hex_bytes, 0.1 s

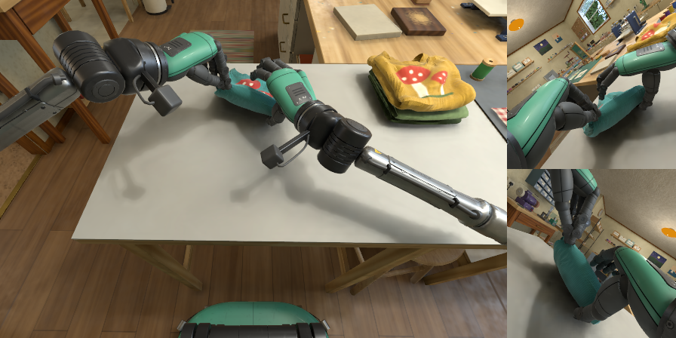R 21 326 400, -32 70 63, -31 -71 63, 80, tips 15 -1 124, 21 94 126, 4 94 125, -12 95 122, -27 92 108. L -57 279 386, 34 86 37, -57 50 -65, 0, tips 13 -46 125, 22 -48 125, 3 -52 128, -13 -47 122, -28 -49 110. Base. Head 0 46. Camera 1238, 0 83 56, 100 0 0

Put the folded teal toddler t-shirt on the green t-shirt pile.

7F181E824800800800293800800800800800800800800800800800800800800800800800800800800800FFF800800800800800800800800800800800800800800800800800800800800
